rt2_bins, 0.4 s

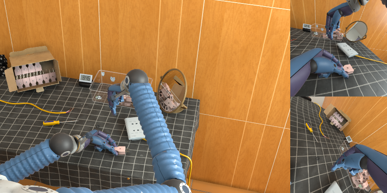R 848 -209 679, -9 9 -99, 69 73 0, 0, tips 16 36 144, 15 51 143, 6 36 77, -10 35 58. L 691 -254 623, 15 -80 -58, -98 -21 4, 10, tips 17 -22 145, 15 -59 142, 7 -35 77, -9 -32 67. Camera -521 -616 1936, 76 15 -64, 22 -97 3

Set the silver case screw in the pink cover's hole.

0 112 108 130 138 141 74 255 128 128 128 128 128 128 128 128 128 128 128 128 128 128 128 128 128 128 255 128 128 128 128 128 128 127 128 127 128 127 126
